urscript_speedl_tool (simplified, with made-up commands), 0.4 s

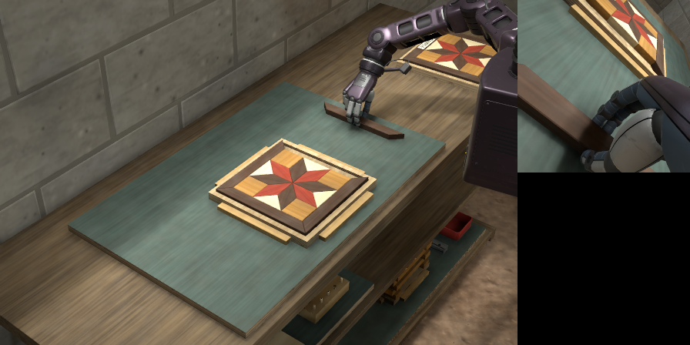R 246 1067 1666, -2 100 -2, -65 -3 -76, 23, tips 13 21 104, 20 57 105, 5 57 105, -9 34 53, -18 33 48. Base. Camera 1924, -1 60 80, 100 1 0

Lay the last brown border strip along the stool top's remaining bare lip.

speedl(in_tool([0.005, 0.020, -0.084, 0.07, 0.00, 0.00]), a=5)
rq_move(229)
set_thumb([0.000, 0.000, 0.000])
set_index([0.001, -0.002, -0.001])
set_middle([0.000, 0.000, 0.000])
set_ring([0.000, 0.000, -0.003])
set_little([0.000, 0.003, -0.004])
set_base([0.000, 0.000, 0.000])
